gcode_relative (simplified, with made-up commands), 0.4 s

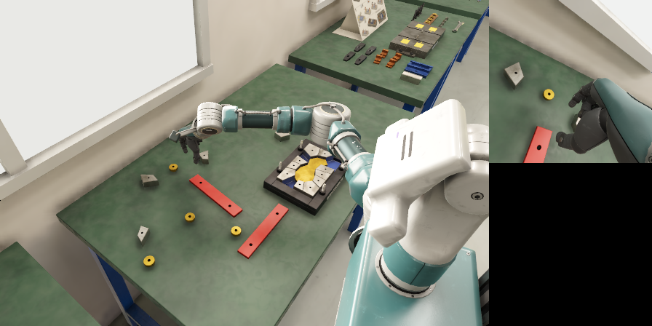R 635 -392 943, 0 2 -100, 87 -49 -1, 31, tips 15 15 124, 15 78 125, 6 44 74, -10 40 66, -21 39 60. Base. Camera 177 309 1696, 26 -67 -69, -92 -38 2

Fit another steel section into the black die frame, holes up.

G91 G1 X75.3 Y54.3 Z-12.7 A-0.6 B-0.1 C-20.0 S30.6
